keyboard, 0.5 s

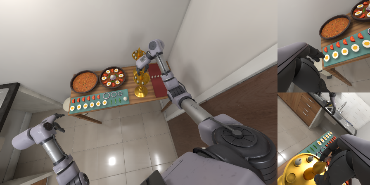R 24 591 449, -3 100 -1, -91 -3 -41, 19, tips 15 22 124, 23 70 126, 5 43 74, -11 40 66, -27 38 59. L -538 681 83, 6 100 -4, 47 -6 -88, 96, tips 15 12 123, 26 -105 124, 5 -106 125, -16 -106 122, -40 -102 103. Base. Camera 1744, 0 90 43, 100 0 0

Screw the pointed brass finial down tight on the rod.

R> f4 x1 thumb 0 1 0 index 0 -2 0
